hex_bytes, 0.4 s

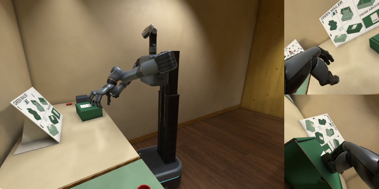R -433 338 1046, -60 79 -12, -57 -53 -64, 0, tips 18 44 121, 24 56 124, 6 53 124, -13 46 119. L -249 268 784, 0 100 1, 71 -1 70, 50, tips 17 -14 124, 27 -80 125, 6 -80 125, -16 -81 121. Base. Camera 440, 0 25 97, 100 1 0

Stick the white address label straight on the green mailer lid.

7FF877835B1F8B7769FD27F27878198098748148008678177F884180D8008008008008008007C5800800800800800800800800800800800800800800800
